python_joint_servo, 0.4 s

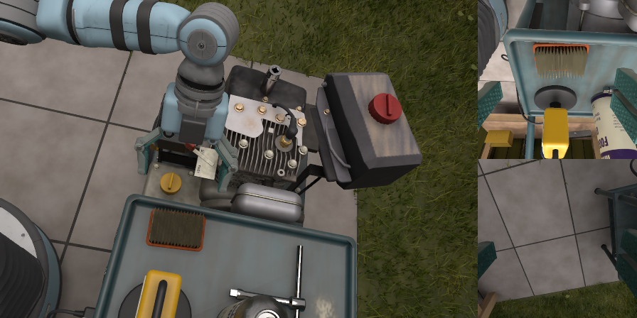R joints 33 0 81 0 -114 0, 454 -212 754, 0 0 -100, 0 100 0, 120. L joints 31 30 71 51 -100 -77, 457 315 763, 12 -40 -91, 96 29 0, 111. Torso joints 273. Camera 513 90 1329, 2 46 -89, 91 36 21
right.servo_j([0.584, 0.000, 1.409, 0.000, -1.993, 0.000])
right.gripper.move(0.120)
left.servo_j([0.548, 0.515, 1.235, 0.889, -1.746, -1.351])
left.gripper.move(0.111)
torso.move(0.273)

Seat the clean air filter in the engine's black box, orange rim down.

right.servo_j([0.591, -0.001, 1.424, -0.001, -2.014, 0.000])
left.servo_j([0.554, 0.521, 1.252, 0.895, -1.764, -1.336])
torso.move(0.231)
